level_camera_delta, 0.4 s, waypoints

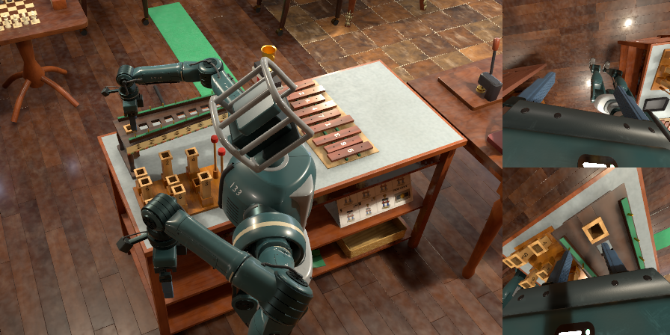R -407 1351 1560, 0 100 1, -15 -1 99, 56. L -164 1066 714, 0 100 0, -9 0 100, 110. Base. Camera 1577, 2 71 70, 100 -2 0

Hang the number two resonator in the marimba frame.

R541498461500551500500 L500500500 B500500500
